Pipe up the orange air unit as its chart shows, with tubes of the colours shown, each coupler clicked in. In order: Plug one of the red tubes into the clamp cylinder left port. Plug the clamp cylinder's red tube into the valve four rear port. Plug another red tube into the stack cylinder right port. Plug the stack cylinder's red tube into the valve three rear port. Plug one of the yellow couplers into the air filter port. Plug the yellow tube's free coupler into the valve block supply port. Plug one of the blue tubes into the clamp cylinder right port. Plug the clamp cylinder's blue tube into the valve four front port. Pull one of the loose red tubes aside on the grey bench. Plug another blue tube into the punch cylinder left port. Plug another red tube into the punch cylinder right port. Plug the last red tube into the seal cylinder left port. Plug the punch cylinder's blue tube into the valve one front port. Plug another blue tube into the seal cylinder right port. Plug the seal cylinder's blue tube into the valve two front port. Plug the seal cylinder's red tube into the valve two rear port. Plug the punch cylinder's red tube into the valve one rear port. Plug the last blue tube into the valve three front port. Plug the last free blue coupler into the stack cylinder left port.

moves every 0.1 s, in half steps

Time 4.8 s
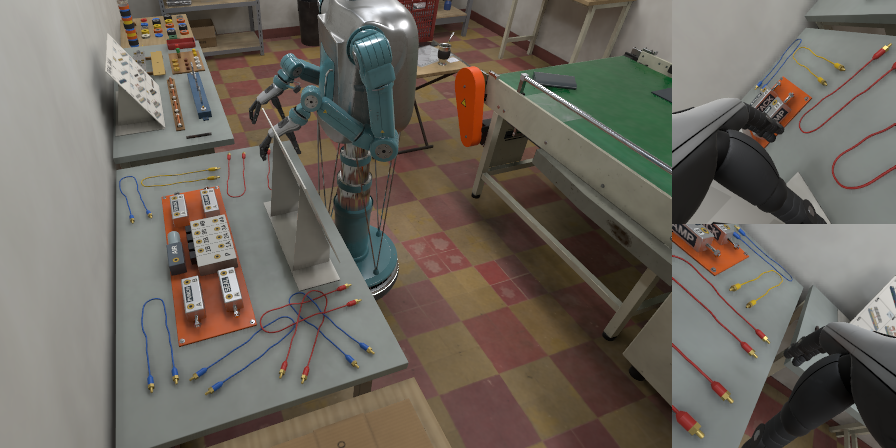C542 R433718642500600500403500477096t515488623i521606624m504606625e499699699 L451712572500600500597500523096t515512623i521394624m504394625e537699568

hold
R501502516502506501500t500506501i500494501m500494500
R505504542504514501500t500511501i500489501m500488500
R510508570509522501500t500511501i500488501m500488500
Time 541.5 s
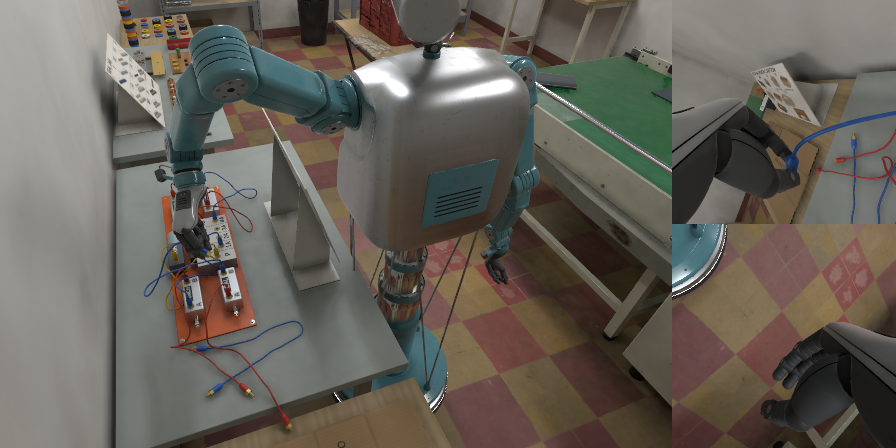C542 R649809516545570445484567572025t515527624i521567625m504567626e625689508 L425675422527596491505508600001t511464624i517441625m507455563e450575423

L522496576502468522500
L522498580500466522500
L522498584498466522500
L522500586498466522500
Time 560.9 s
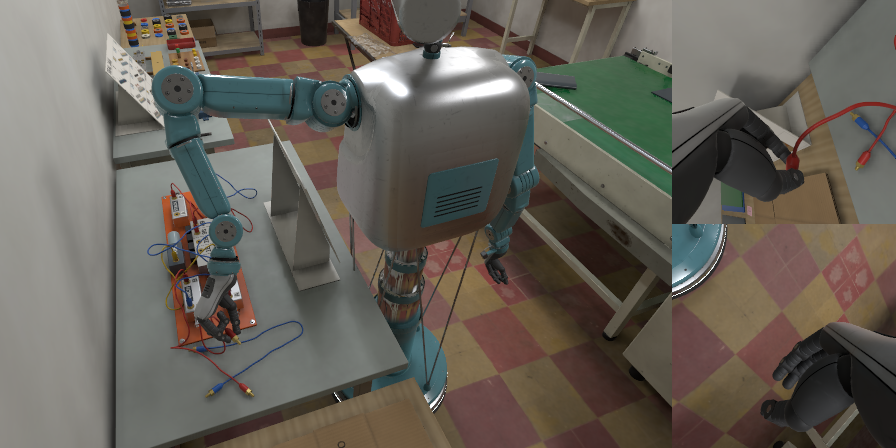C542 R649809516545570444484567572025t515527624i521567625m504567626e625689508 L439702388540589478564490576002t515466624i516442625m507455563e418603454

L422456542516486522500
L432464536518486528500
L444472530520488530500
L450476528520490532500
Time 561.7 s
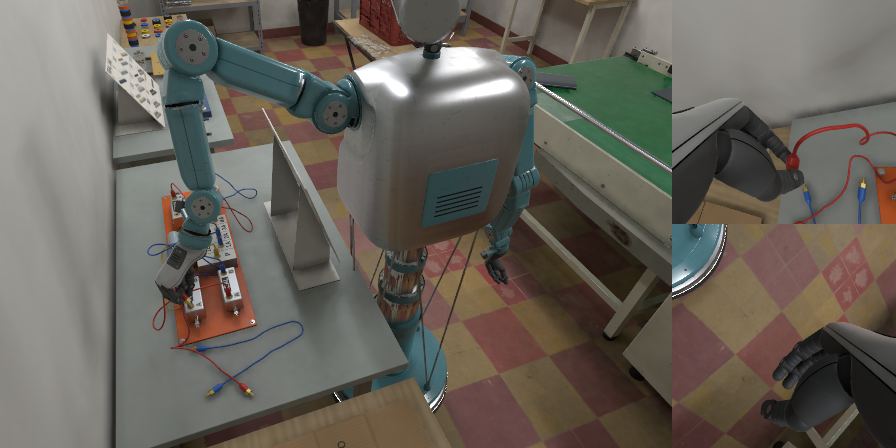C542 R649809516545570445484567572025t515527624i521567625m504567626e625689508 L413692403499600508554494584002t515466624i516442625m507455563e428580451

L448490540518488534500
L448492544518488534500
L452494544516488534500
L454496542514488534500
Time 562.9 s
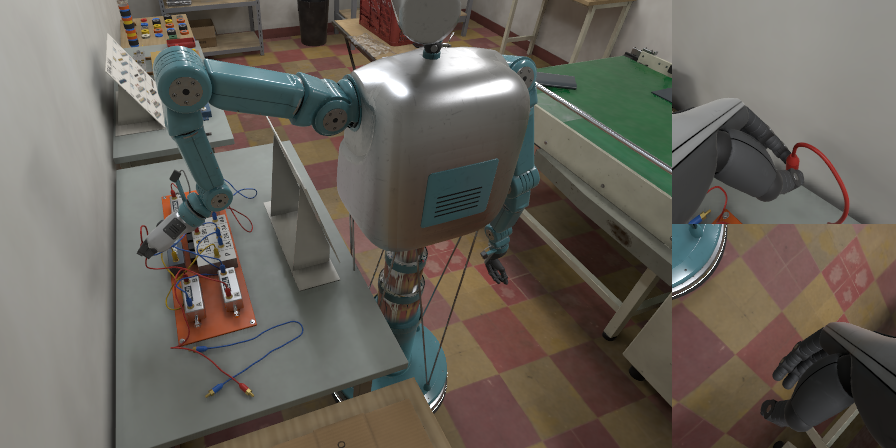C542 R649809516545570445484567572025t515527624i521567625m504567626e625689508 L383692440432570520528500596002t515466624i516442625m507455563e425590444

L468512610500476502500
L478512614500474498500e480564500
L490514614500472494500
L500516614500474492500
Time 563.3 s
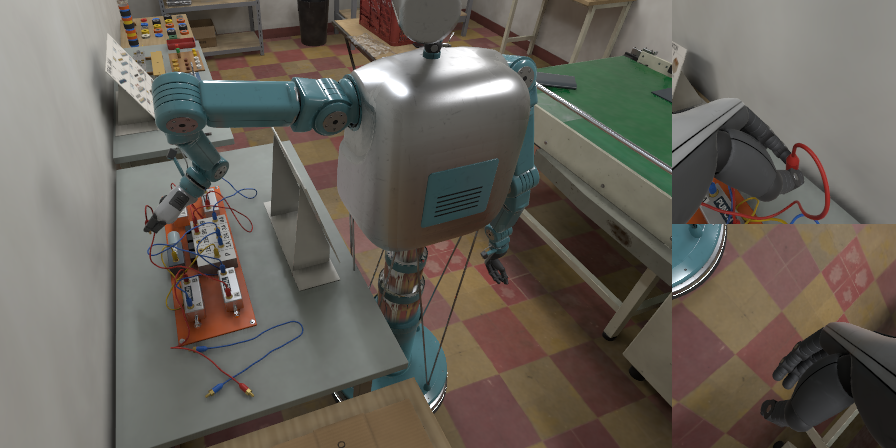C542 R649809516545570445484567572025t515527624i521567625m504567626e625689508 L379695463431572506509500600002t515466624i516442625m507455563e421603444

L510518612500480494500
L520522610500488496500
L530532602500494498500
L540544592
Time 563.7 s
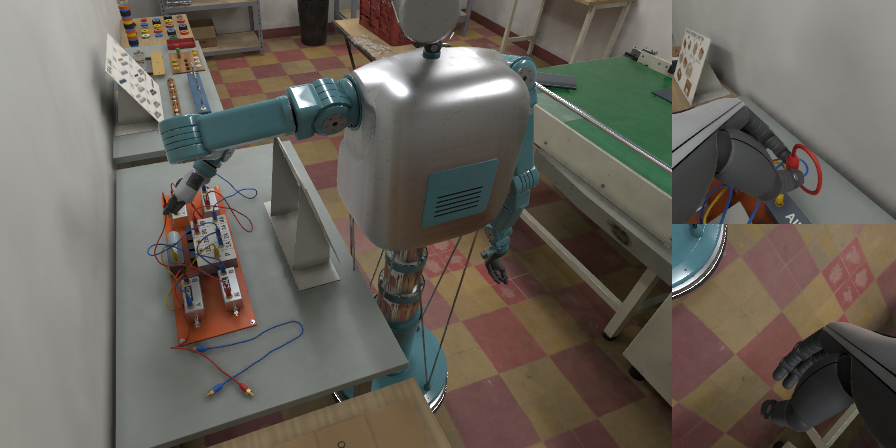C542 R649809516545570445484567572025t515527624i521567625m504567626e625689508 L384700485433575500501500600002t515466624i516442625m507455563e418626451

L550560574t503486495
L556574554502500502500
L548588526
L534594500
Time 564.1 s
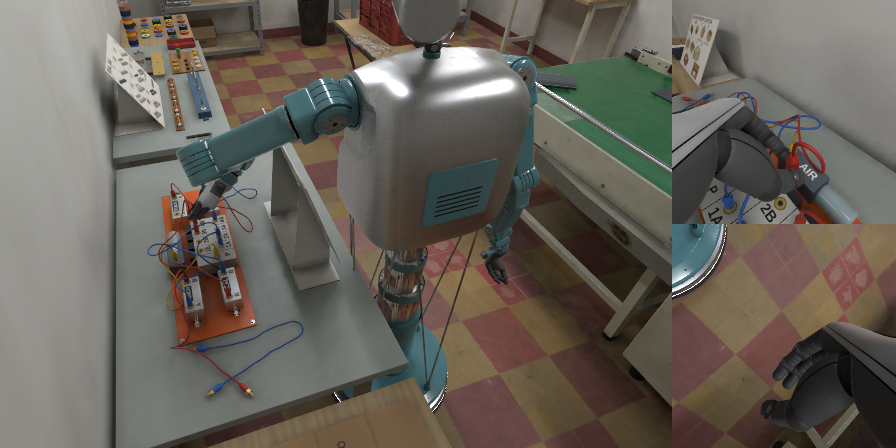C542 R649809516545570445484567572025t515527624i521567625m504567626e625689508 L394717494433574501500499600002t516466624i516442625m507455563e421646460

L516574478
L504546468
L500520476t501486496i503515495
hold
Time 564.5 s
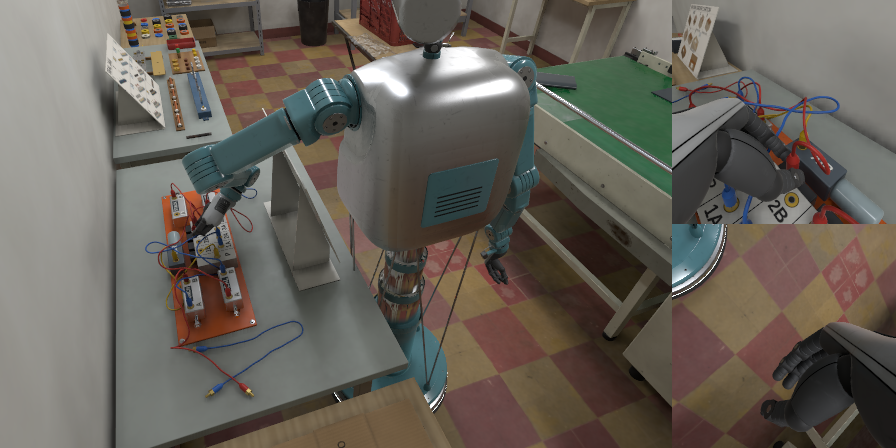C542 R649809516545570445484567572025t515527624i521567625m504567626e625689508 L395725489432574501500499600002t516466624i517443625m507455563e423650459

L500500500500500498500
hold
Lt501485495i501516494
hold
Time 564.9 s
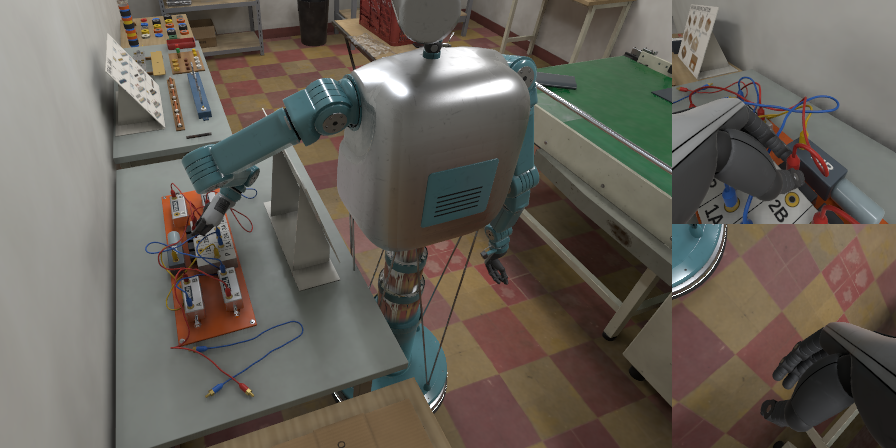C542 R649809516545570445484567572025t515527624i521567625m504567626e625689508 L395725490433574501500499600002t515466624i516443625m507455563e423650459

hold
L502508504t502482494i503518493
L502516510t502481493i504519492
L502520512500500498500
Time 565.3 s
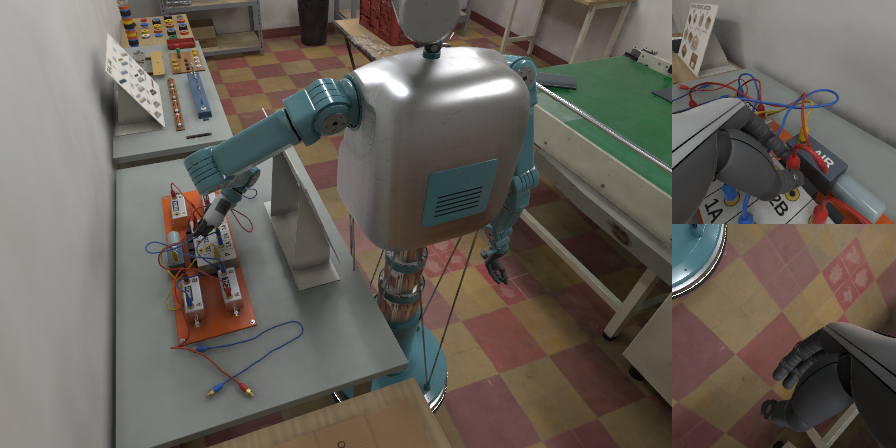C542 R649809516545570445484567572025t515527624i521567625m504567626e625689508 L396727491433574501500499600001t515466624i519443626m507455563e424652460

L500518510
L500516506
L500514504
L502512502
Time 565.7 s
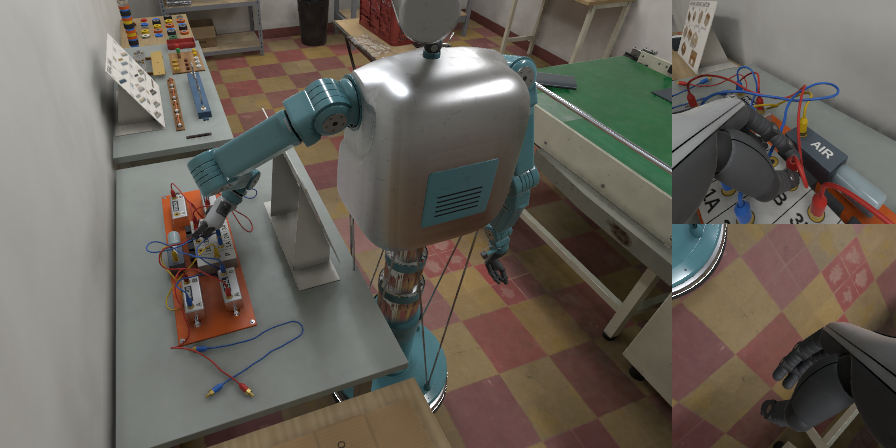C542 R649809516545570445484567572025t515527624i521567625m504567626e625689508 L395731492434575501500499600000t511463623i523444625m507455563e425654462

L502510500
L500508500
L500508500
L500508502
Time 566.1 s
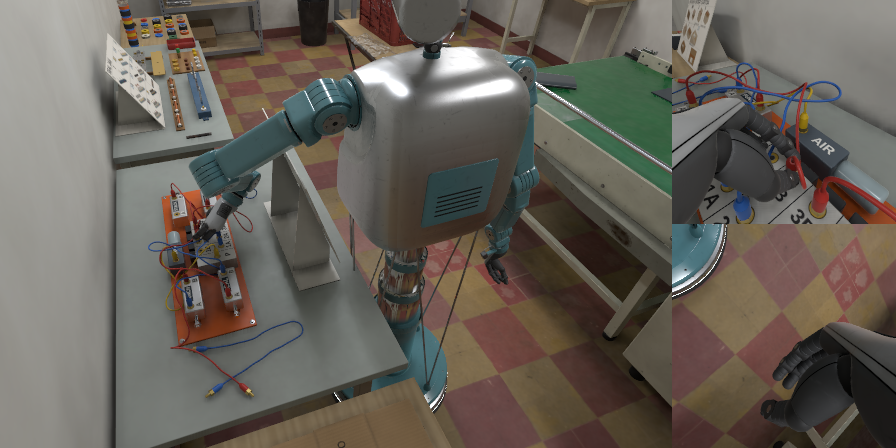C542 R649809516545570445484567572025t515527624i521567625m504567626e625689508 L396732492434575501500499600000t511463623i523444625m507455563e426655462

L500508502
L502510500
L502512500
hold
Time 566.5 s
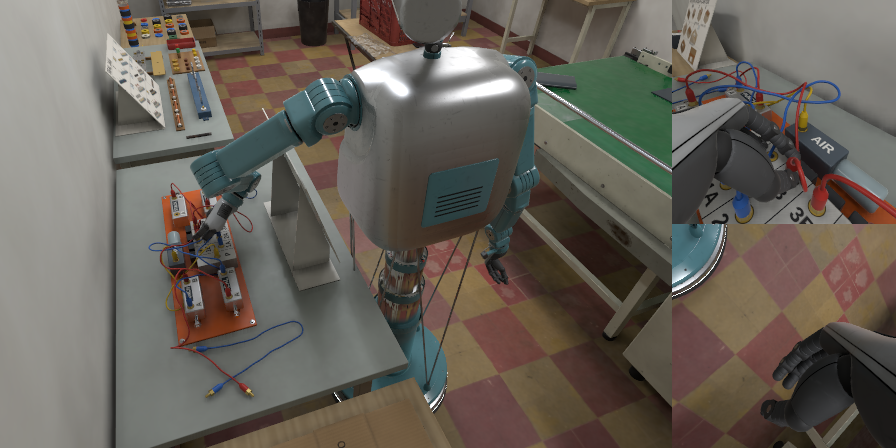C542 R649809516545570445484567572025t515527624i521567625m504567626e625689508 L396733492433575501500499600000t511463623i523444625m507455563e426656463

hold
hold
L500502500
L502494500
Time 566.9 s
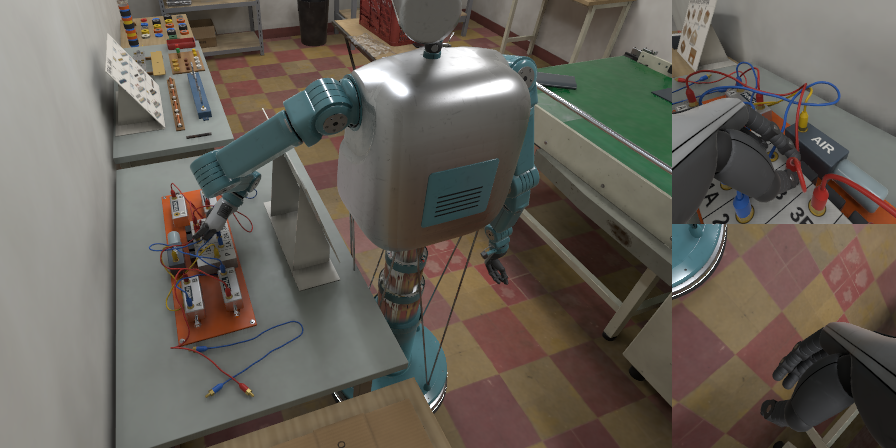C542 R649809516545570445484567572025t515527624i521567625m504567626e625689508 L396732492434575501500500600000t510463623i523444625m507455563e426656463

L500488500
L502480500
L514468498t507486496i496515494
L526462498
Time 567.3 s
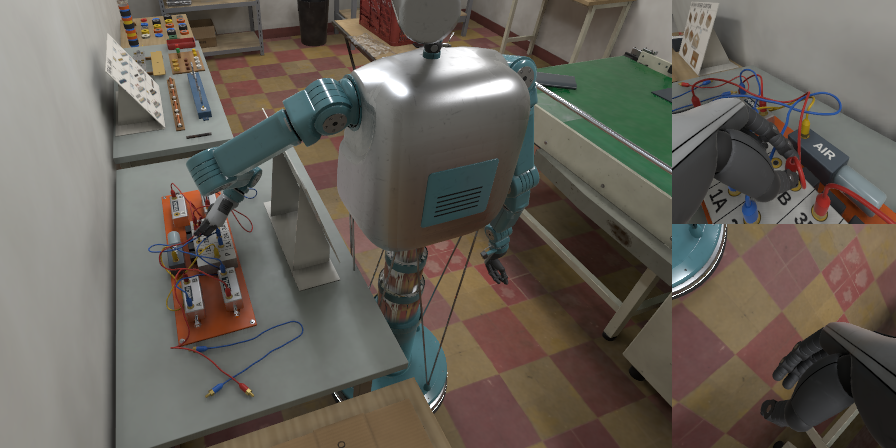C542 R649809516545570445484567572025t515527624i521567625m504567626e625689508 L398727492434575501501499600000t510464623i520443626m507455563e425653462

L520472498
Lt507483494i501519492
Lt506482494
Li502520492
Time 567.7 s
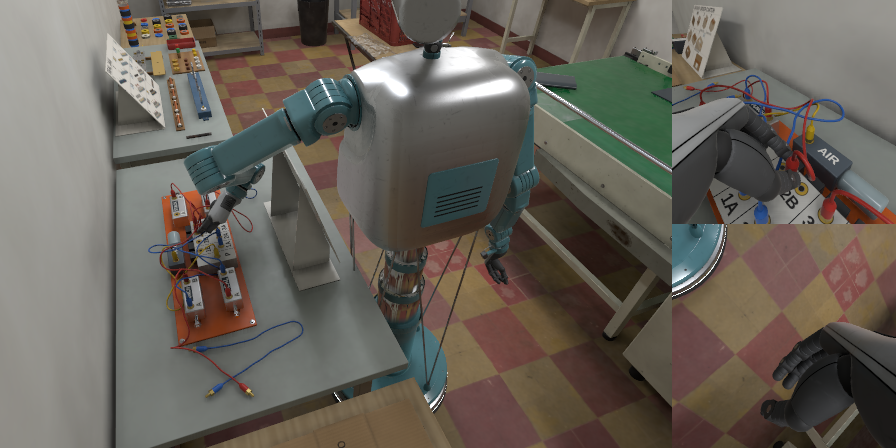C542 R649809516545570445484567572025t515527624i521567625m504567626e625689508 L399725492434575501500499600001t511465624i518443626m507455563e424652460

hold
hold
hold
L500502502
hold
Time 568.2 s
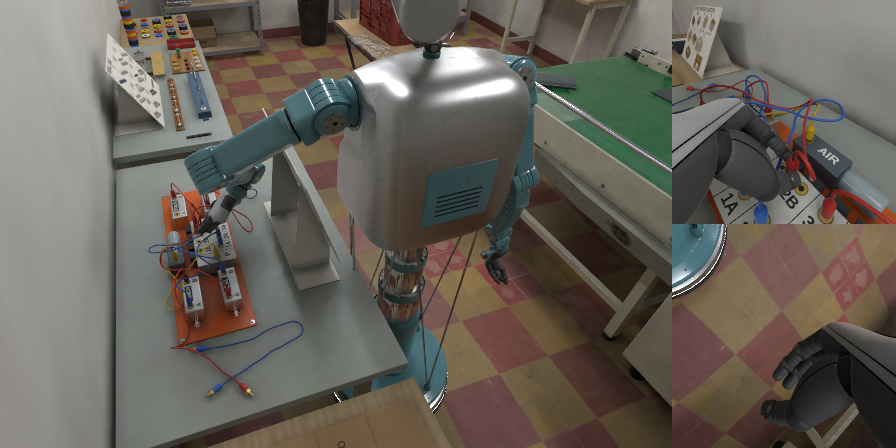C542 R649809516545570445484567572025t515527624i521567625m504567626e625689508 L399725492434575501500499600001t511465624i518443626m507455563e424652461

hold
hold
L496506498506500500500t506480493i502520491
L490510498514500498500
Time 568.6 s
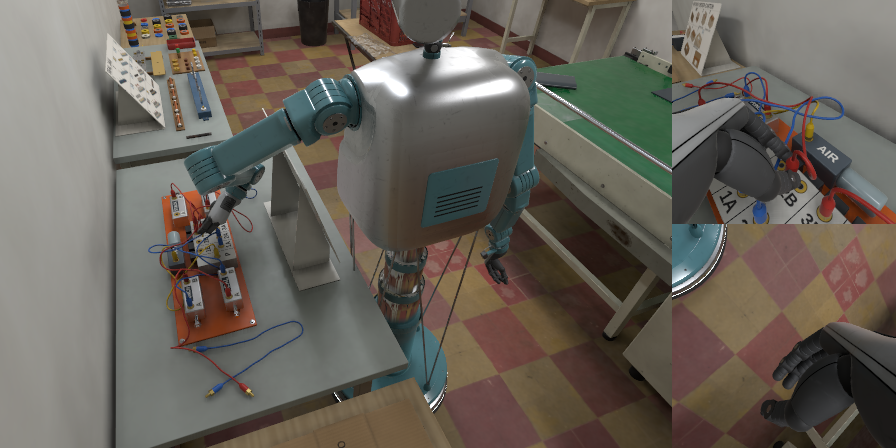C542 R649809516545570445484567572025t515527624i521567625m504567626e625689508 L399726492434575503500497600001t511466624i516443626m507455563e424652460

L486516496520500498500
L484518496522500498500t506478493i504521491
L486516498518500498500
L488510498514500498500
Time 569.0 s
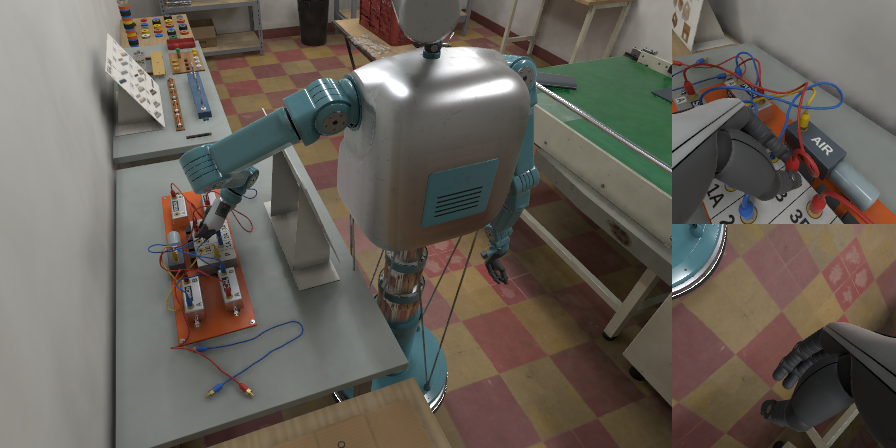C542 R649809516545570445484567572025t515527624i521567625m504567626e625689508 L396729492435575513500483599001t512466624i516444626m507455563e423648457

L494506500
hold
hold
L500504498494500504500
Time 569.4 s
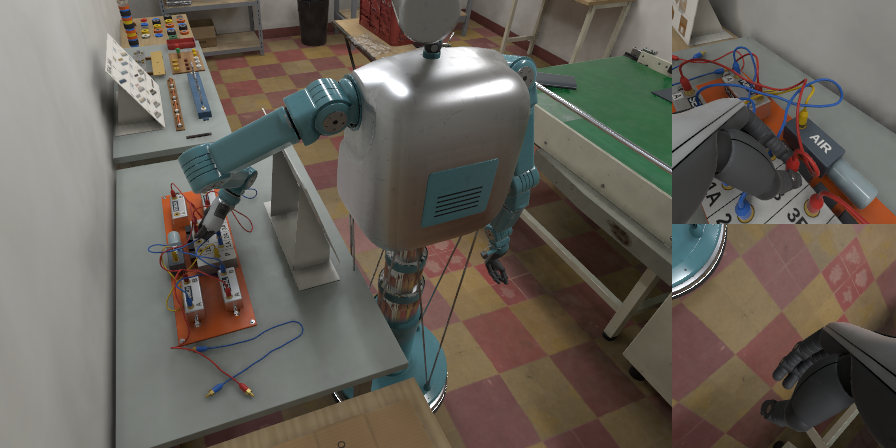C542 R649809516545570445484567572025t515527624i521567625m504567626e625689508 L395730492435575514500481598001t512466625i516444626m507455563e423648456

L500506498488500506500
L500508500490500504500
L500510502
L500510500
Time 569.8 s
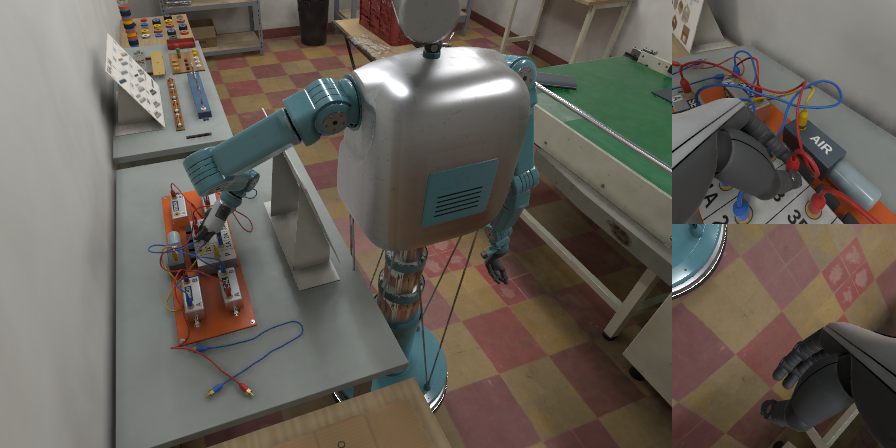C542 R649809516545570445484567572025t515527624i521567625m504567626e625689508 L395732492433574510500487599001t512466625i516444626m507455563e424651458

L500510500
L500510500
L500510502
L500510502
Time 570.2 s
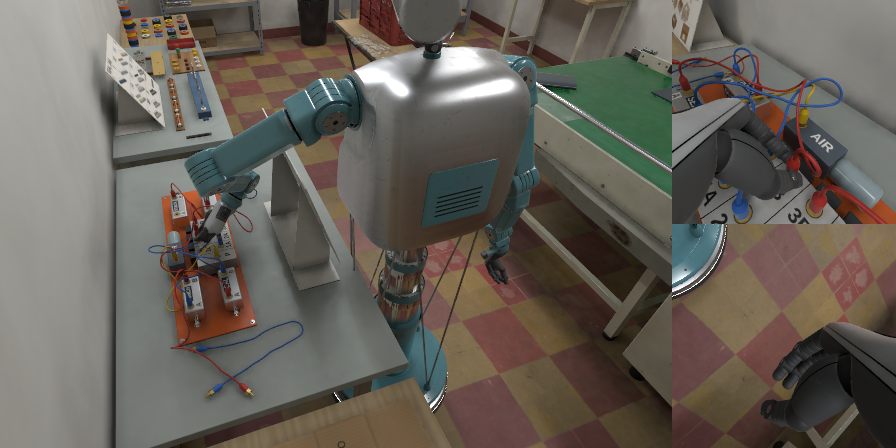C542 R649809516545570445484567572025t515527624i521567625m504567626e625689508 L395733492433574510500487599001t513466625i516444626m507455563e424652459

L500512500
L500508500500500500500
hold
hold
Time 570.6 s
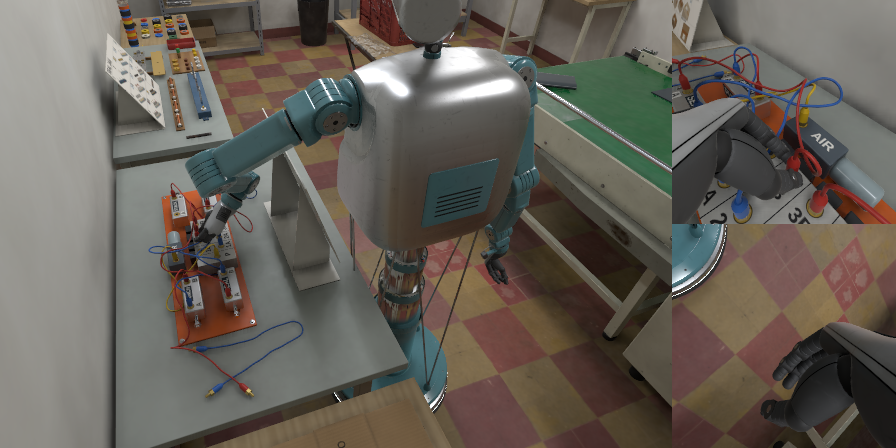C542 R649809516545570445484567572025t515527624i521567625m504567626e625689508 L395733492433574510500487599001t513466625i516444626m507455563e425653459

L500506502
hold
L500508502t506468485i506531484
L500510502t506462481i507536479
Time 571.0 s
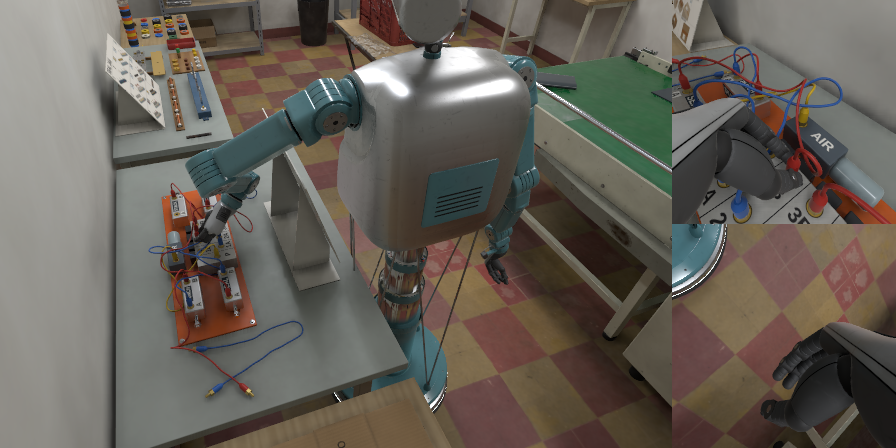C542 R649809516545570445484567572025t515527624i521567625m504567626e625689508 L395733492433573510500487599001t513466624i516444626m507455563e425653459

L502514502t507462480
L502516502i507537478
L502518502i507537478
L502518500
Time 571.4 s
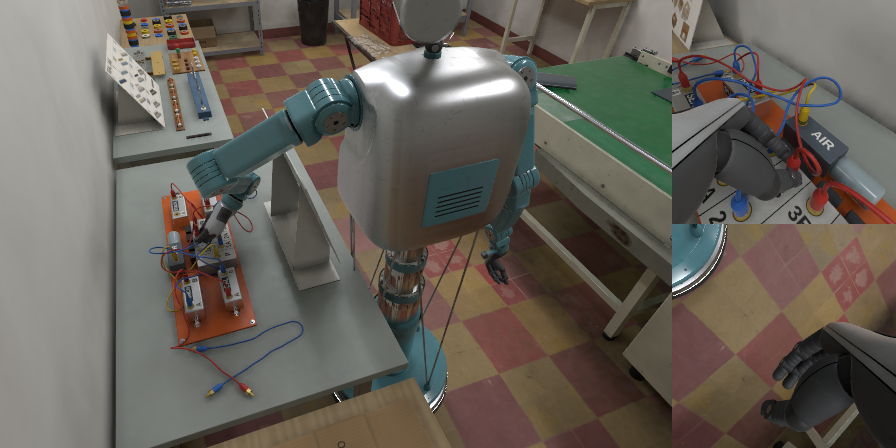C542 R649809516545570445484567572025t515527624i521567625m504567626e625689508 L395734492433573510500487599000t513465624i517444626m507455563e425653459

L502518500
L498514502
hold
L500510504
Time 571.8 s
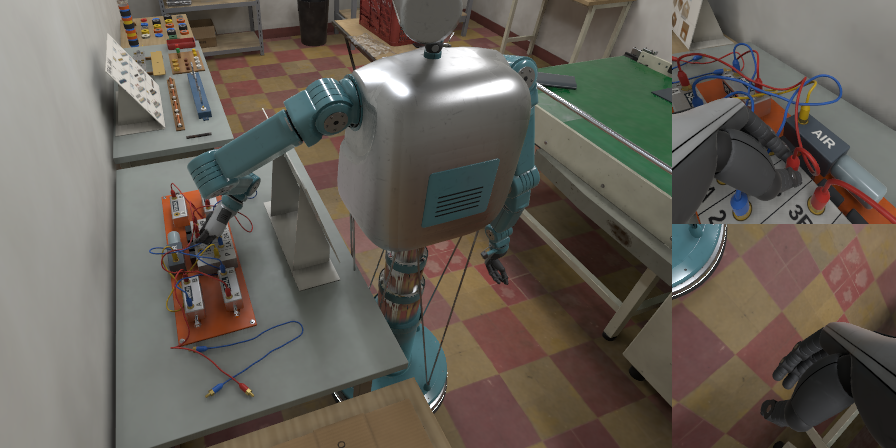C542 R649809516545570445484567572025t515527624i521567625m504567626e625689508 L395735492433573510500487599000t513465624i517444626m507455563e425654460

hold
L502512504
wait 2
L500508502
L500506502
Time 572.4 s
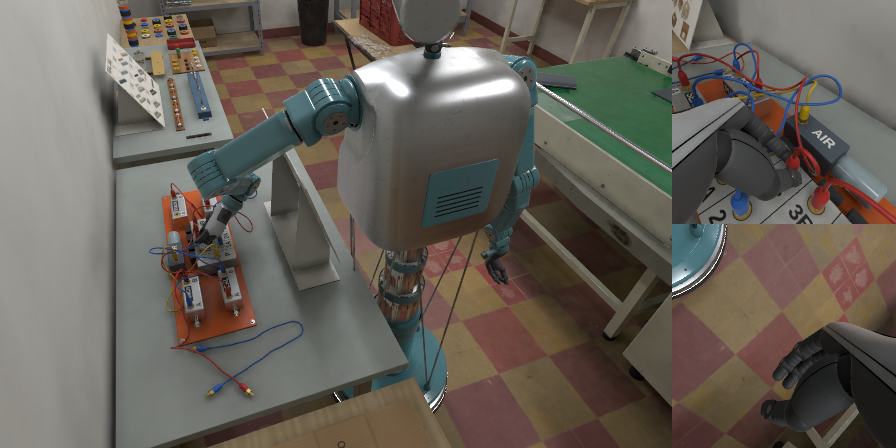C542 R649809516545570445484567572025t515527624i521567625m504567626e625689508 L395735492433573510500487599000t513465624i517443626m507455563e425654460

L500502502
L500500502t507463482
Lt506473489i505528486m500500502
L502502502t504493497i501507496m500500505
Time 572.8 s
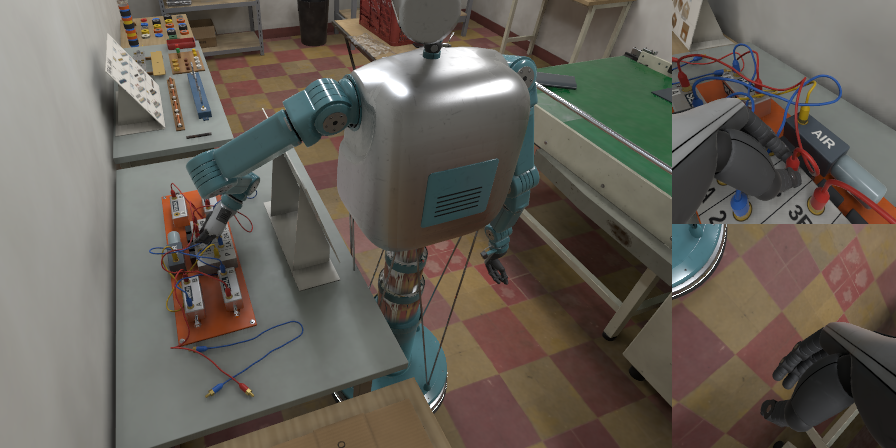C542 R649809516545570445484567572025t515527624i521567625m504567626e625689508 L395735492433574510500487599001t512465624i516443626m507455564e425653459

L502504502t503507500i499492499m500502508
Lt503509500i499490499m499501509
Lt502509501i498490500m499500508
L500498500t501505501m499499506
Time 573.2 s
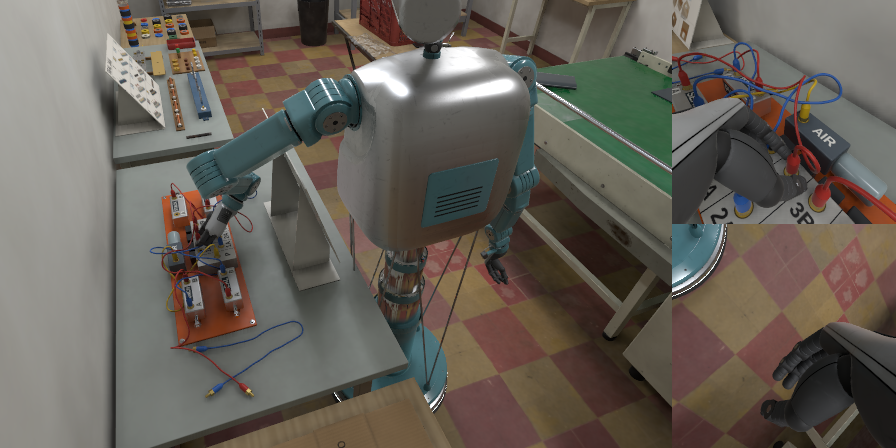C542 R649809516545570445484567572025t515527624i521567625m504567626e625689508 L396735492433574510500487599014t515474624i515433625m506457574e425654460

L506490498t500501500i500499500m500499504
L516478496t500499500
L530462496m500500502
L534450494i500501501m500500501
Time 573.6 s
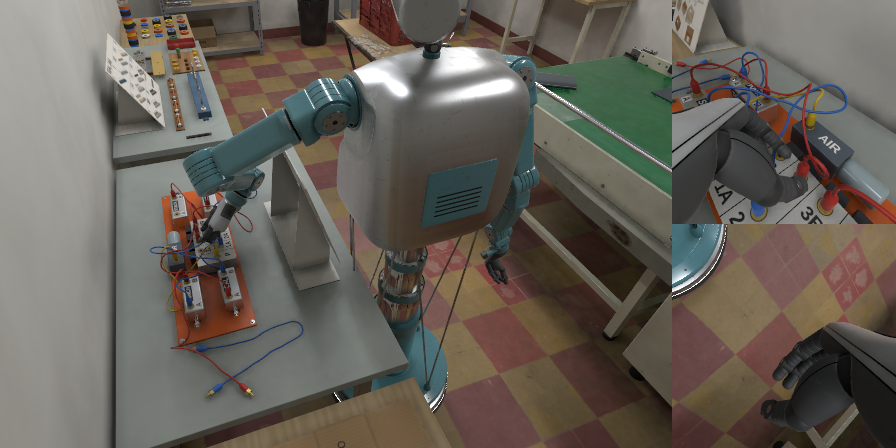C542 R649809516545570445484567572025t515527624i521567625m504567626e625689508 L400729491433574510501487599014t515474625i516433625m506456577e424651458

L516444492506506504500
L490444488510514508500m500500499
L476440482512524510500m500500498
L478440478510530508500
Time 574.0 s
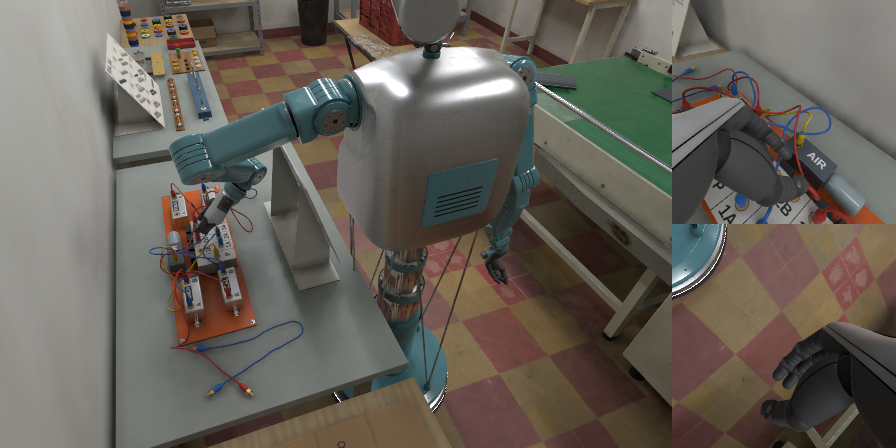C542 R649809516545570445484567572025t515527624i521567625m504567626e625689508 L398716489432569524514480597013t515473625i515433626m506456576e420639452

L488450470504536506500m500500498
L496466464496538504500
L502480456490536500500
L508486448486534498500
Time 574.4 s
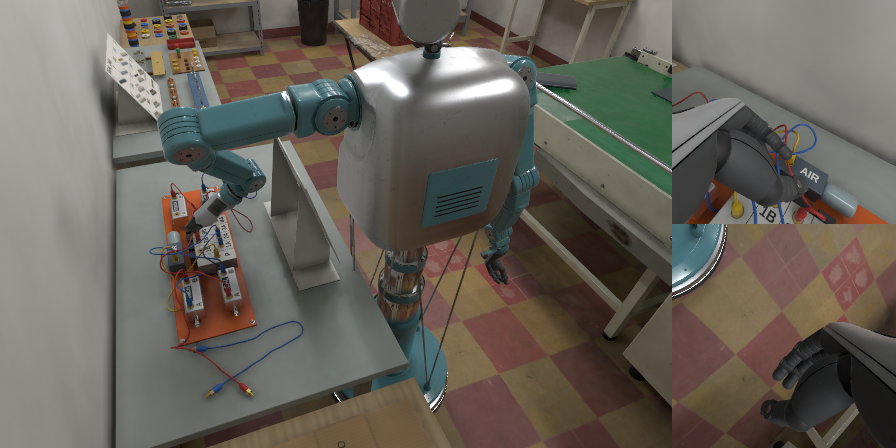C542 R649809516545570445484567572025t515527624i521567625m504567626e625689508 L398710481439569539539484591013t515473625i516433626m506456574e419622447

L514492442482534496500
L518496438480534496500
L522496436478532494500
L526496434478530492500
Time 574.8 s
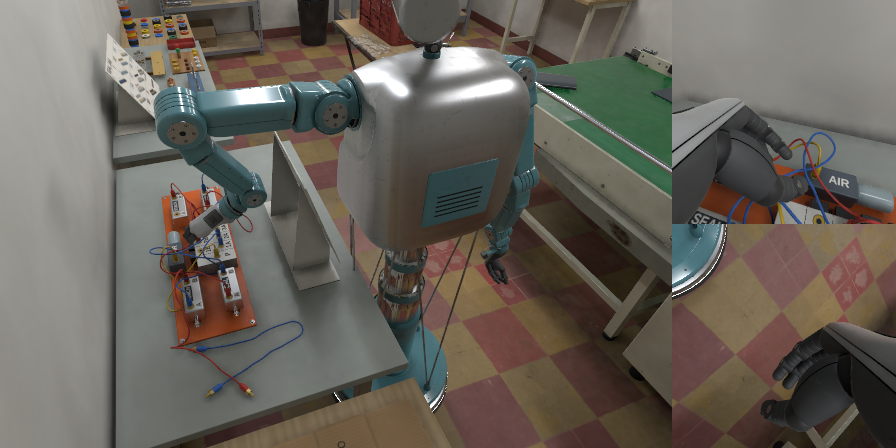C542 R649809516545570445484567572025t515527624i521567625m504567626e625689508 L402709468451577541560495580013t515473625i516433626m506456574e419611447

L530496430476528490500
L532494428476528488500
L536492428476528486500
L540490426476526484500
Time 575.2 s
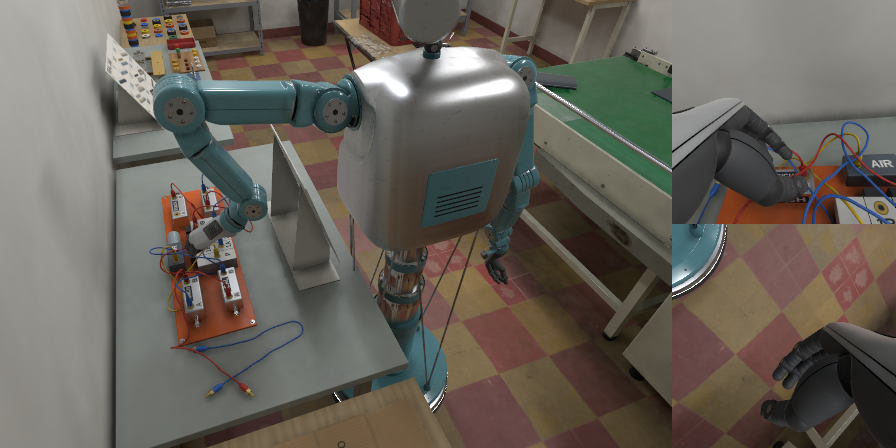C542 R649809516545570445484567572025t515527624i521567625m504567626e625689508 L410708453467587536575501567013t515473625i516433626m506456574e419604449

L544488426478526482500
L548486426480524480500
L552486426480522478500
L554484426480522474500e502482508
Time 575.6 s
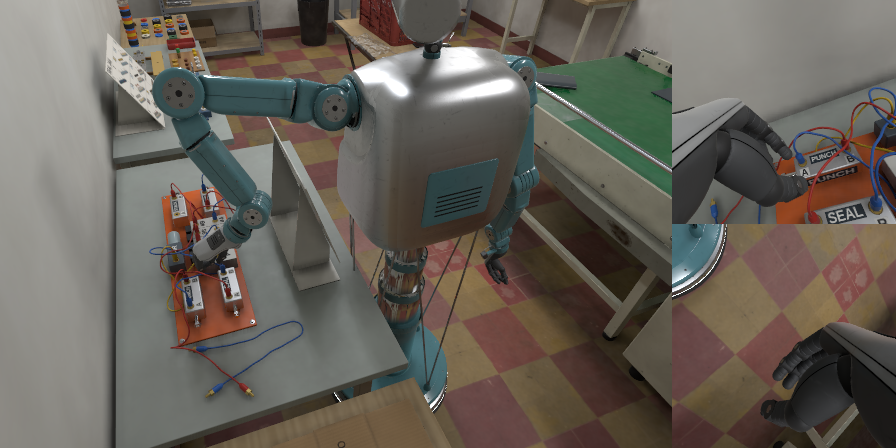C542 R649809516545570445484567572025t515527624i521567625m504567626e625689508 L421705437486595526585498553013t515473625i516433626m506456574e419601452

L556482428482518470500
L558482432484516468500
L560484436486512466500
L558486440488508464500
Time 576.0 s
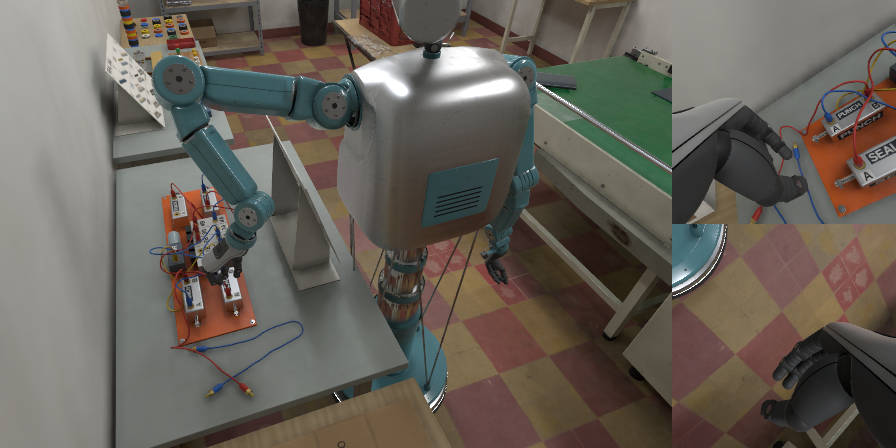C542 R649809516545570445484567572025t515527624i521567625m504567626e625689508 L435702423511598516588483544013t515473625i516433626m506456574e419598454

L554490446488502462500
L550492450488498462500
L544496454488496464500
L538498456488492464500
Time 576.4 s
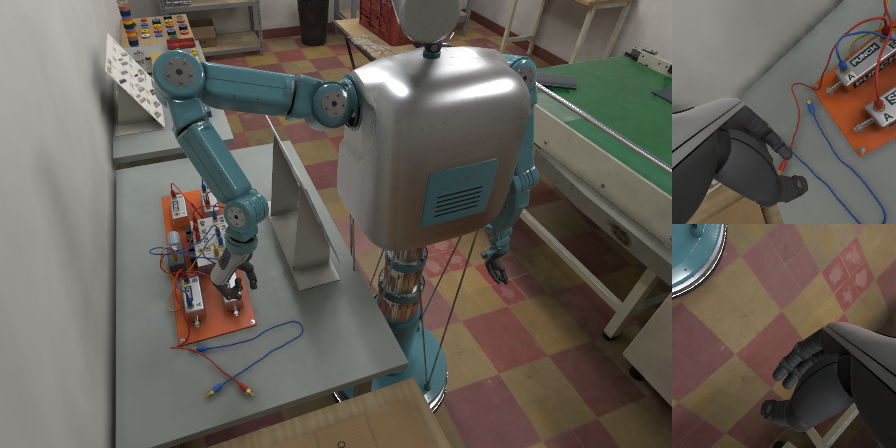C542 R649809516545570445484567572025t515527624i521567625m504567626e625689508 L446700412536593508580464547013t515473625i516433626m506456574e419597456

L530502460488490464500
L524506464486488466500
L518508468482486468500
L512510472480486468500
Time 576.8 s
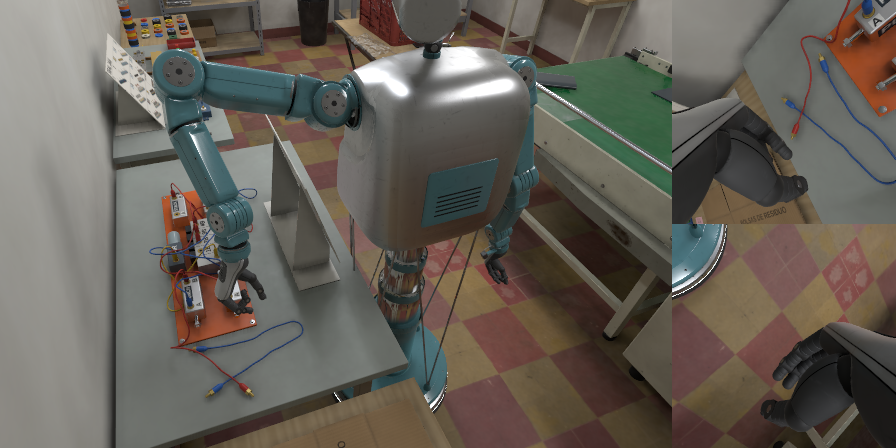C542 R649809516545570445484567572025t515527624i521567625m504567626e625689508 L452701404557582503565452559013t515473625i516433626m506456574e419597457

L504512472478486470500
L498514472474486474500
L494514472470488478500
L490516474468492480500
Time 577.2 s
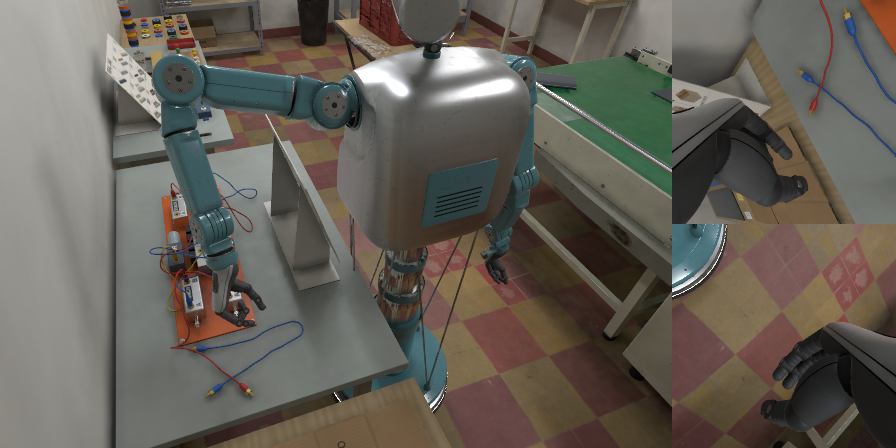C542 R649809516545570445484567572025t515527624i521567625m504567626e625689508 L452704398571570495550454574013t515473625i516433626m506456574e419598455

L484518472466496482500e492534500
L482520468464498486500
L480524464462504490500
L480532462462508494500
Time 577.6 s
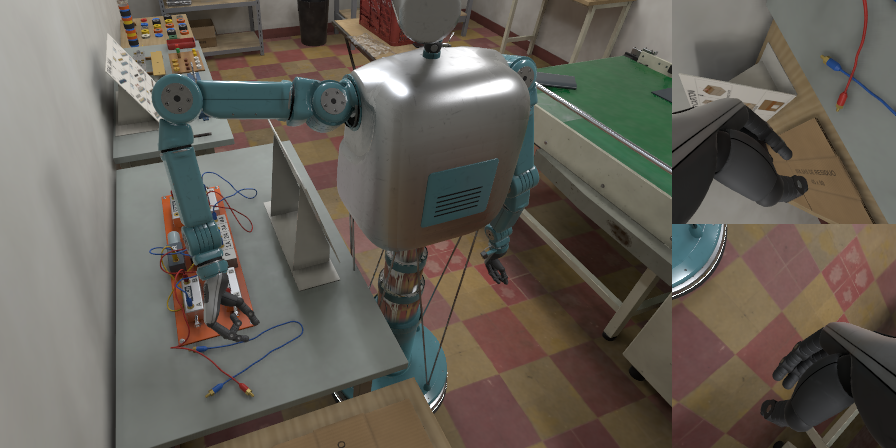C542 R649809516545570445484567572025t515527624i521567625m504567626e625689508 L448708391577559478546471584013t515473625i516433626m506456574e417606455

L478544462464514500500
L478556462468518508500
L480574466474520518500
L484588476482518528500
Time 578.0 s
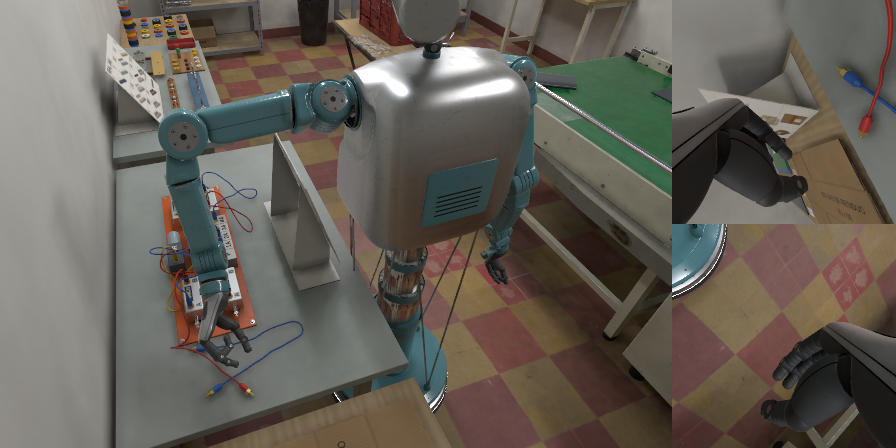C542 R649809516545570445484567572025t515527624i521567625m504567626e625689508 L444721383569558457557493582013t515473625i516433626m506456574e419619446

L490590488492512534500
L496584498500508536500
L500564502502504530500
L502544504504500522500
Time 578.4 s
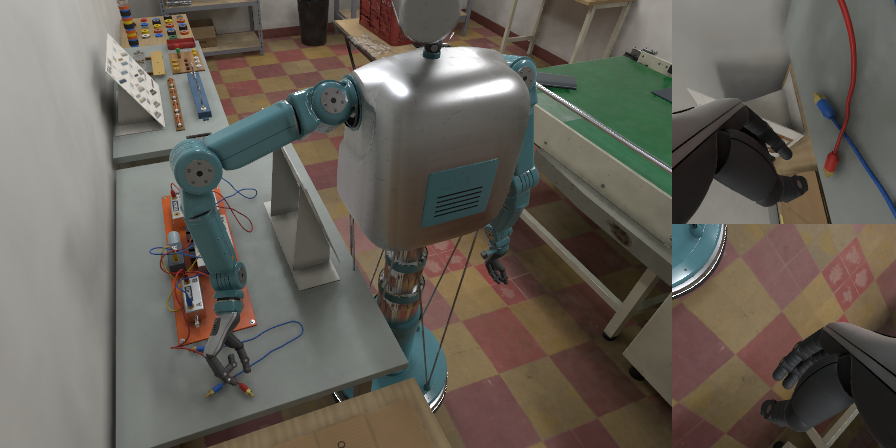C542 R649809516545570445484567572025t515527624i521567625m504567626e625689508 L442737382553571453560507579013t515473625i516433626m506456574e425632437

L500522502502500512500
hold
hold
hold
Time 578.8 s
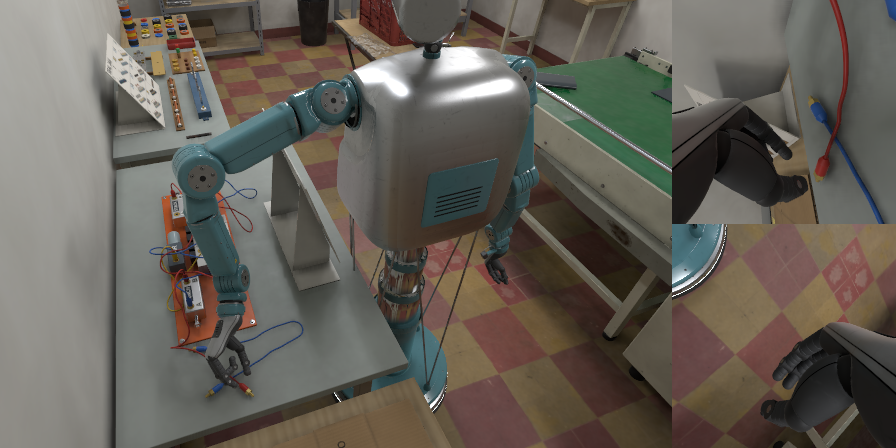C542 R649809516545570445484567572025t515527624i521567625m504567626e625689508 L442739382550573454560509579013t515473625i516433626m506456574e426634435

L504514498500502500500
L506530496500504500500
L510538494
L510534494
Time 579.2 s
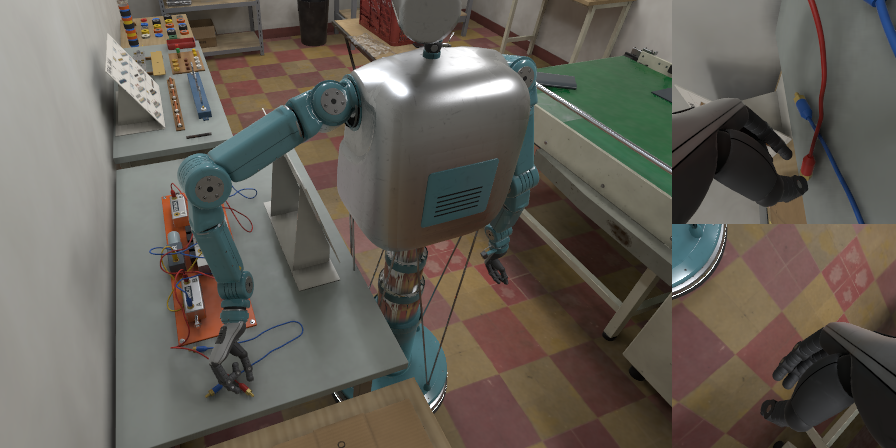C542 R649809516545570445484567572025t515527624i521567625m504567626e625689508 L443744381549573453561509578013t515473625i516433626m506456574e429639433

L506526496
L502520500t500497500i500504500
L500514500t500495500i500506500
L500512500t500495500i500507500
